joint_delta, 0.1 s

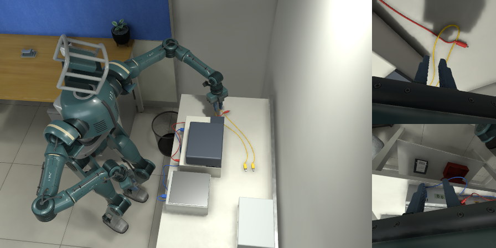R joints 87 66 -94 137 77 -68 22, 354 -173 143, 21 26 -94, -78 63 0, 34. L joints 93 71 -106 83 96 -69 -20, 488 462 99, 13 -8 -99, 50 87 0, 20. Torso joints 395. Base. Camera 1026 -763 1680, -32 52 -79, 88 48 -4

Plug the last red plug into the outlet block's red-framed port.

L451454502429520543433500 B500500500
